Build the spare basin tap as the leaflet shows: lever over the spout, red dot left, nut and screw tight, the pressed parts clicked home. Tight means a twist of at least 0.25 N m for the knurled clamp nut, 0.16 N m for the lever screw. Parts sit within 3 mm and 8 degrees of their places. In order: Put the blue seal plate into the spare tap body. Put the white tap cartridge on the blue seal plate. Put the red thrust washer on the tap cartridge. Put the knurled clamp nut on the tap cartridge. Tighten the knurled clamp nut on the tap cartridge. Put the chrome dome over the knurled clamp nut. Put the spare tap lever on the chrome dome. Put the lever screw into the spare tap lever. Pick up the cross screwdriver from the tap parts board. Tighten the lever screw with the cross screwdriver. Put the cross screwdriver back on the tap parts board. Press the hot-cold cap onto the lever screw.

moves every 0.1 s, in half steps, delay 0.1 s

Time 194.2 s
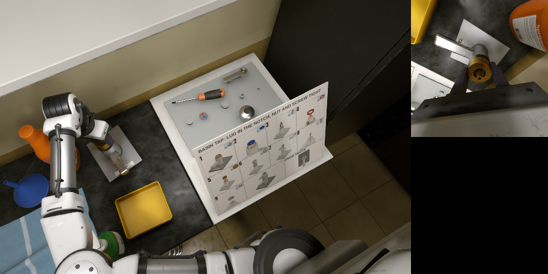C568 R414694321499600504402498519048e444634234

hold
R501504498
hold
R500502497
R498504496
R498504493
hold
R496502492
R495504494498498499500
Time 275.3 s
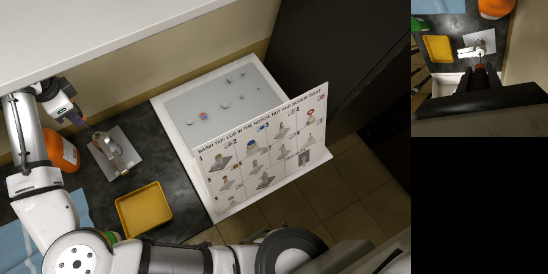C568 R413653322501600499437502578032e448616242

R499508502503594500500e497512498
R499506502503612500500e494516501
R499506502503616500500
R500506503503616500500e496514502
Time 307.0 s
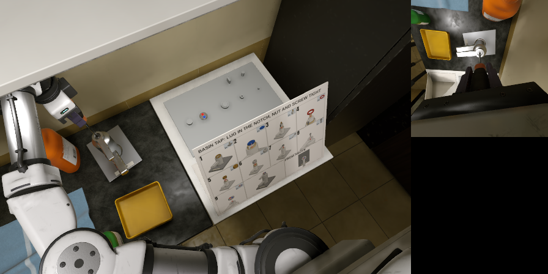C568 R413654321501600500430501571032e451609241

hold
R499506502500548500500
R499506502502596501500
R499506502502614501500e490524503
R499506502503612500500
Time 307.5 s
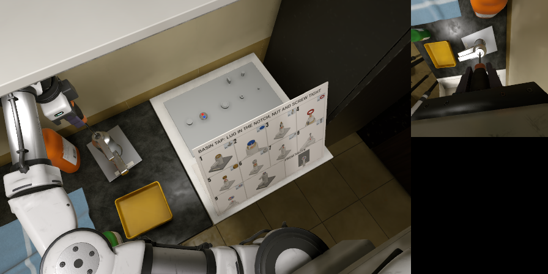C568 R413654322501600499468501595032e449613242

R500506500502600501500e493516500
R500506500502584501500
R498506499502578501500e497510498
R497506500502576501500
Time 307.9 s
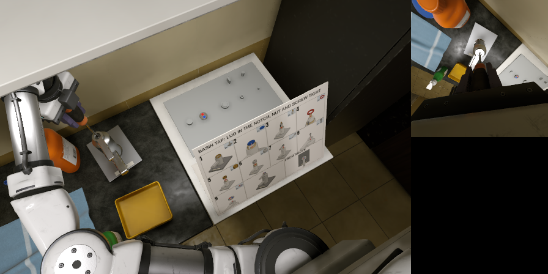C568 R414654322500600499536501593032e448616242

R497506500502574501500
R498506499502574501500e495510496
R500506500502576501500
R500500500500500500500
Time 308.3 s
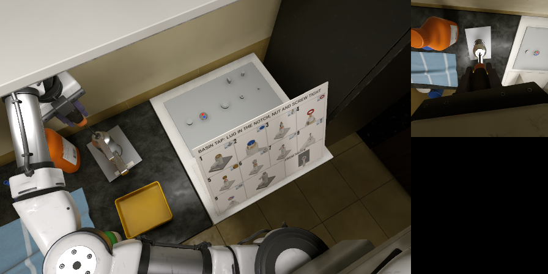C568 R414654322499600499580501560032e447618242

hold
hold
hold
hold
R500500500500502500500
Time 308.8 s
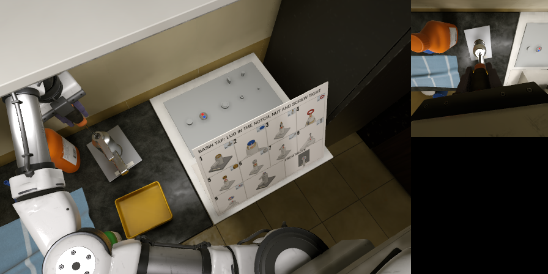C568 R414654322499600499576501565032e447618242

R497504500500508500500
R497506500500516500500
R497506500500520500500e501498498
R499506502500520503500
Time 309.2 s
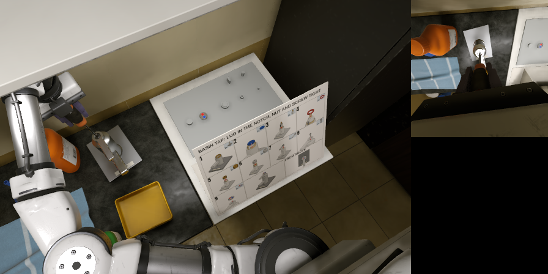C568 R413654322500600499582501558032e447618242

R499506502500520503500
R497506500502520501500
R497506500502520501500
R497506500502520501500
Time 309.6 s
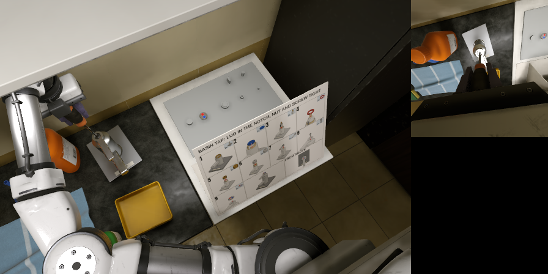C568 R414654322500600499589501546032e447619242

R499500502500494500500
hold
hold
R500500500
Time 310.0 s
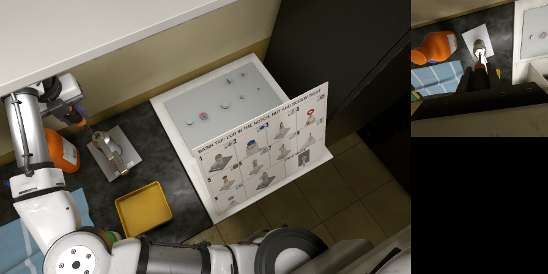C568 R413654322500600499588501548032e447619242

hold
R500500500500498500500
R500496500500492503500
R500492500500488503500
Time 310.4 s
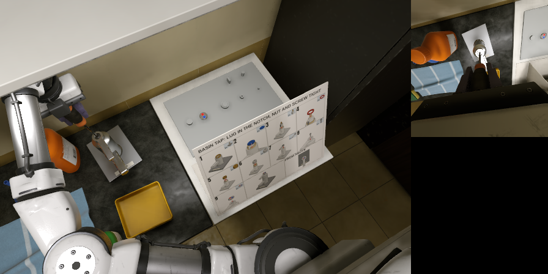C568 R414654322499600499586501550032e447619242

R498486499
R507488508500496500500
R525494521500496500500e503492512
R547500537500488500500e506488519
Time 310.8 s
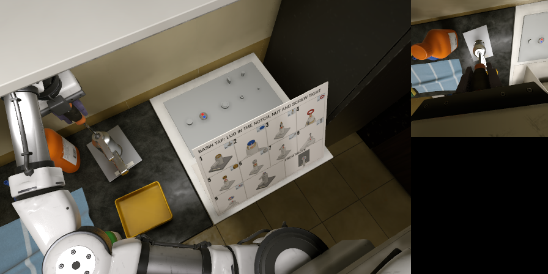C568 R416652324499600499584501555032e448617243

R570504554500474500500e506490529
R581512565498460499500e507494540
R583530569500452500500e505500544
R582544568502446504500e506502539
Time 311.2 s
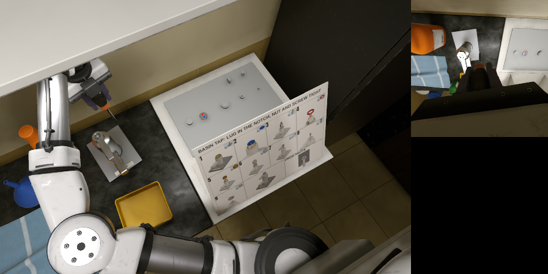C568 R432655337499600499566501575032e449616251

R580550567507442510500e505502534
R577550567510440517500e510494540
R577552567509440522500e514498555
R576552566507440525500e516514572
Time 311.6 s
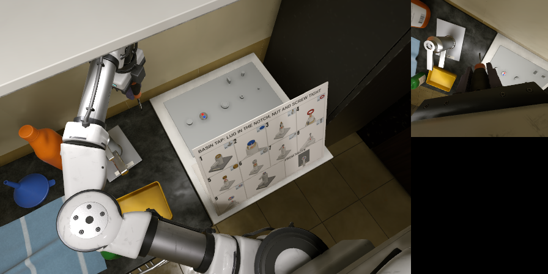C568 R448666352486599503528501596032e451615261

R574552565504442525500
R575552563501448526500
R576552562500456527500
R568558556499468524500
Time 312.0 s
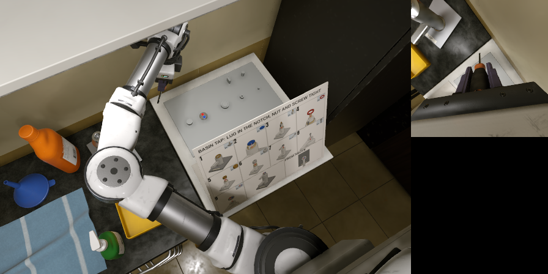C568 R465678366467594496490501599032e459618282

R555570543497486520500e544524578
R536572529499496514500e531526553
R516560515500500507500e514526528
R515546506501500498500e502524511
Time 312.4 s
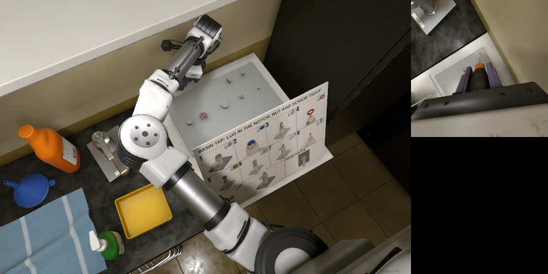C568 R473692373457590492483500599032e466624294

R532534504502500487500
R550538507504500478500
R558548508503500472500
R561556508503500470500
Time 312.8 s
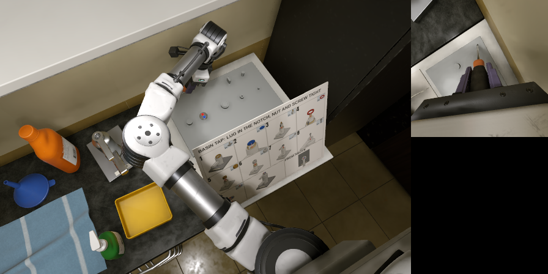C568 R482699374467594495483499599032e466630296

R557558507504500468500e490548500
R552562506504500468500e490548497
R545564506504500468490e490552497
R538562506504500471490e489552494
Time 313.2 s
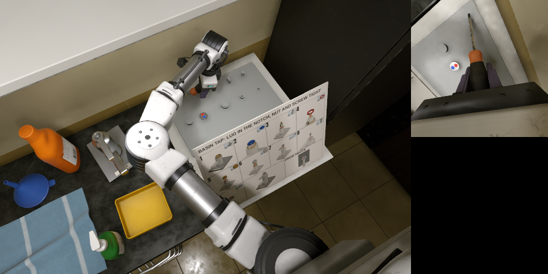C568 R493711376486599498484500599032e465639297

R529556504505498474490
R519542501503498480500
R507522500501500488500
hold
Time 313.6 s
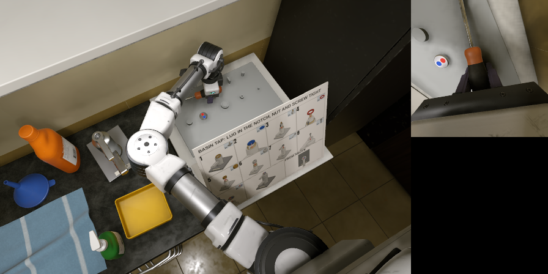C568 R498720377498600499483500599032e464647296

hold
hold
hold
R500502500500500497510
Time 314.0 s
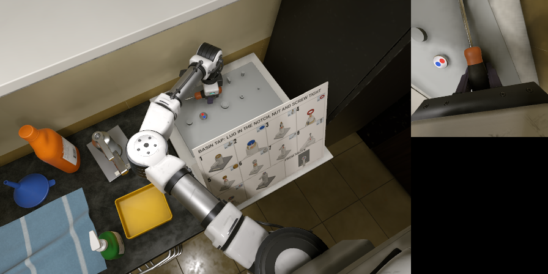C568 R498720377498600500483500599032e464647296

R500502500500500497508
hold
hold
hold
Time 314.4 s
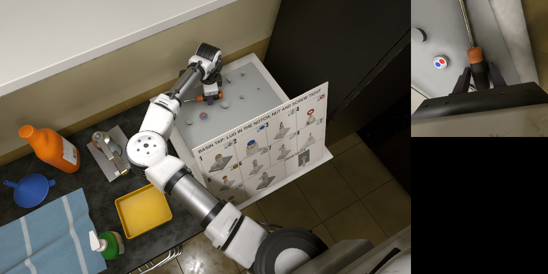C568 R498720377499600499483501599040e463647296

hold
hold
hold
R500474500500500500509
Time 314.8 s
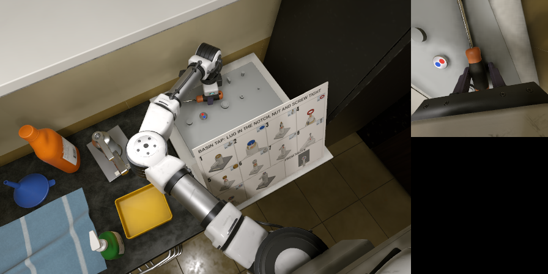C568 R498720377500600499483501599040e463647296

R500448497500504500500
R493434480503520500500e484460478
R485438456501540498500
R477460431501560498500
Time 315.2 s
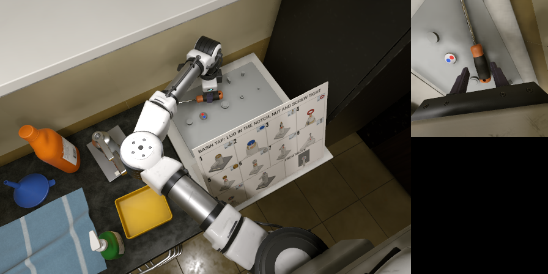C568 R496708372500600500498500600049e460640291

R475488417501568498500
R480512433501556498500e464502438
R488522459500538500500
R494518481498520499500
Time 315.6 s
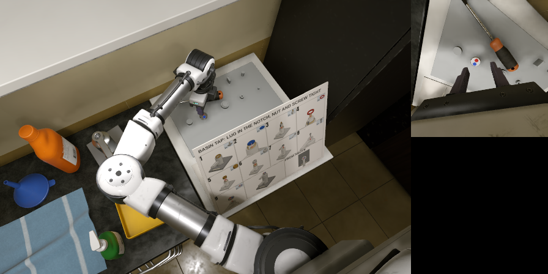C568 R492709358500600501538499592049e452640278

R499508494498506499500
hold
hold
R501522498
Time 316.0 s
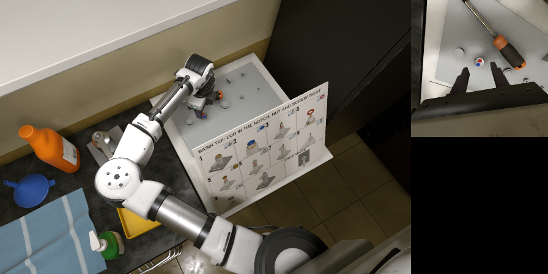C568 R492710358501600500541500591049e452641278

R502542497500500503500
R504548498
R503542500
R500526500
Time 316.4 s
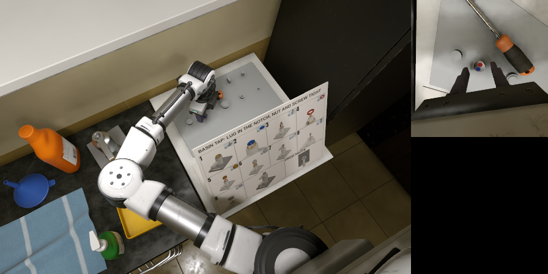C568 R493719357500600500541500591049e452646278

hold
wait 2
R500500500500500500460
R500500500500500500460
R500500500500500500460
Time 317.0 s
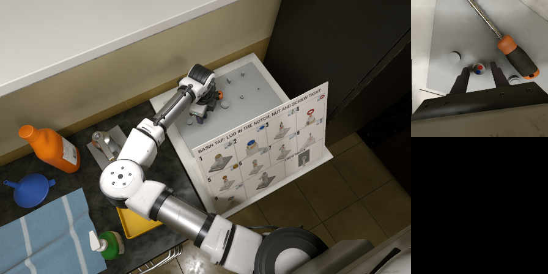C568 R493720357500600500541500591046e452646278

R500500500500500500461
hold
hold
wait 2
R500472500e500478497
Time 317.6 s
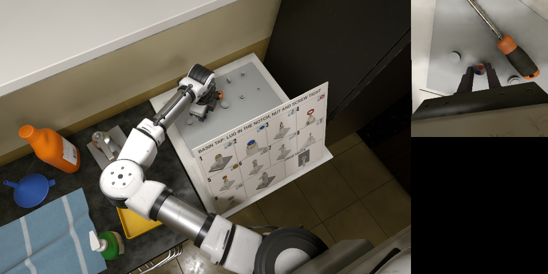C568 R493720357500600500541500591029e452647278

R497442498500496500500e498466493
R482414491498480499500e493454480
R461404481498460499500e489446467
R431416469500446500500e482454444
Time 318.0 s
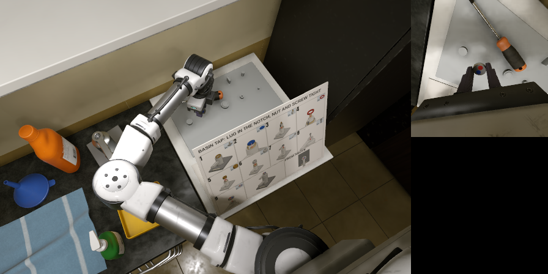C568 R489703355500600500526500597029e451637274

R407434458500440500500e478464429
R393448453498438499500e480468423
R391452452498436499500
R393452453497434500500
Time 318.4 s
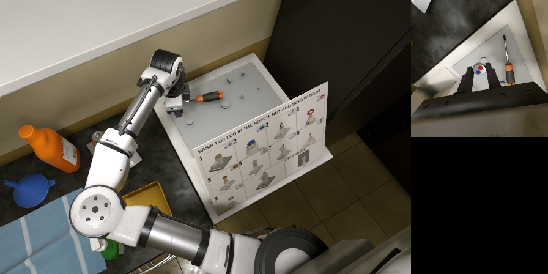C568 R467691345500600500480500598029e446630258

R393452453499432502500e493474435
R391454452499434502500e497472443
R391456452498434499500e501472448
R389462452500436500500e502478454
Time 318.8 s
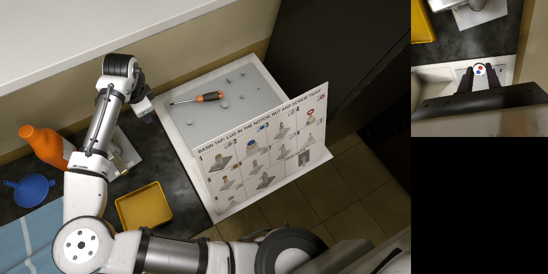C568 R444680335500600500435500576029e446624245

R387472451500438500500e501484461
R390484451500444500500e500494470
R397498454497452500500e500500480
R425514467499466502500e498506489
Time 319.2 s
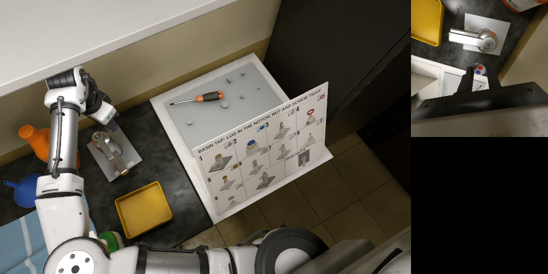C568 R420676324501600500409501542029e446623238

R456520482499480502500
R480516493500490500500
hold
hold
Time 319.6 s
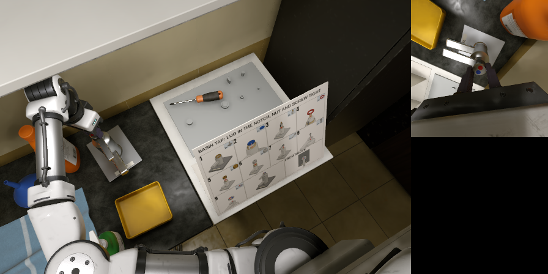C568 R414679322501600500406501533029e445624237

hold
R502502501
R502506501499502502500
R500510500
R500512500
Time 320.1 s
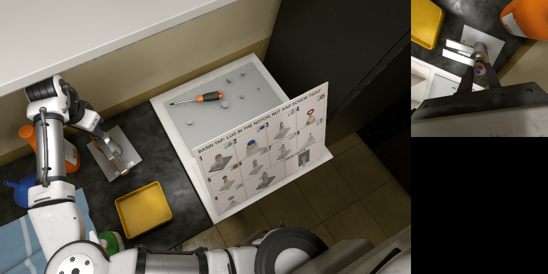C568 R414680322500600500406500534029e445625237

R502512501
R502512501
R500510500
R500510500
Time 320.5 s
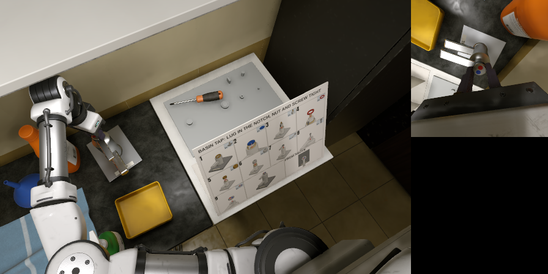C568 R414682322500600499406500534029e445626237

R500516500
R500518500
R499520502500500500500
hold
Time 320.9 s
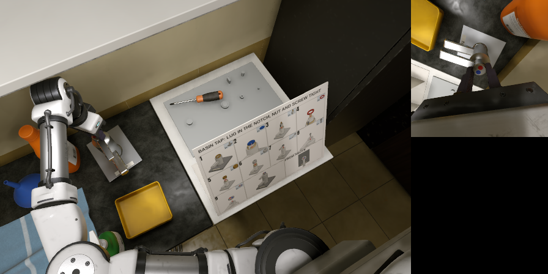C568 R414683321499600500406499534029e445626237

hold
R500508500
R500498500
R500496500
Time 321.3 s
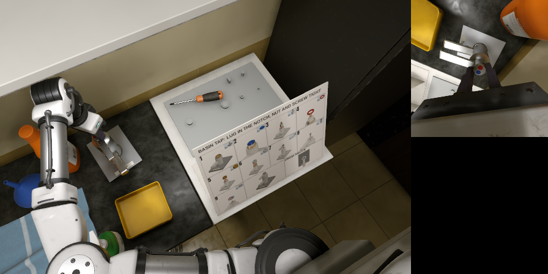C568 R414683321499600500406499534029e445626237

hold
hold
R502496501500500500514
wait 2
R500498500
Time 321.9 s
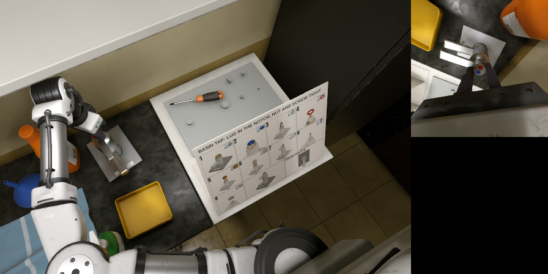C568 R414682322499600500406499534041e445626237

hold
hold
hold
hold
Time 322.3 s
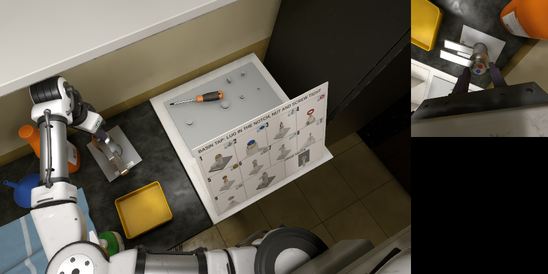C568 R414682322499600500406500534043e445626237

R500478500500500500528
R504456501e506474502
R524438505e511462498
R546432509e512460501
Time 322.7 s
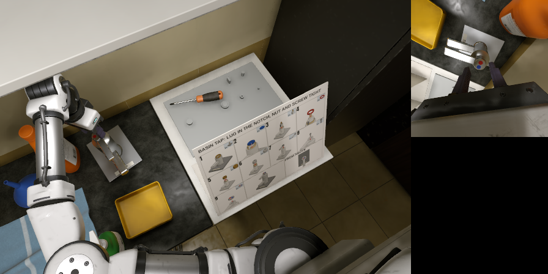C568 R416674322499600500406499534043e446621237

R565442513e511466498
R574460515e510472500
R562474514e508480503
R543482509e506486502
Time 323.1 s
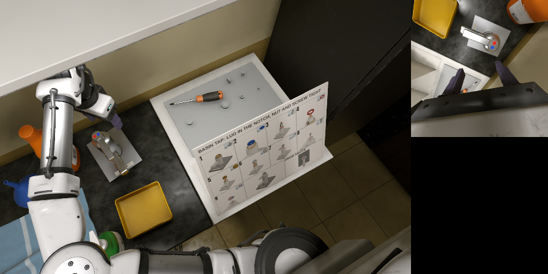C568 R430664325499600500406499534071e448615237

R522492507501500498500
R506498502
hold
hold
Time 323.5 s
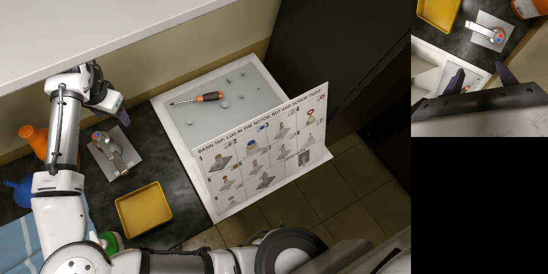C568 R433663326500600500406500534071e449614237

hold
hold
hold
hold
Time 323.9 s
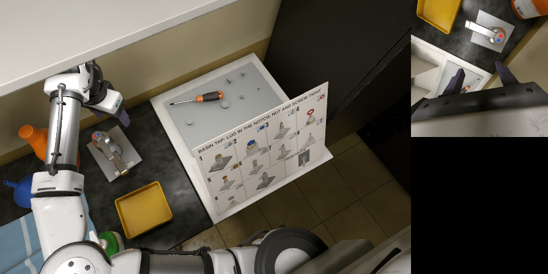C568 R433663326500600500406500534071e449614237

hold
hold
hold
hold
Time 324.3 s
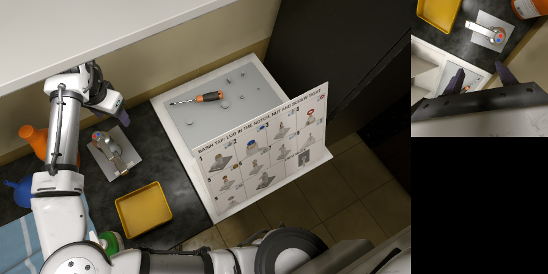C568 R433663326500600500406500534071e449614237

done
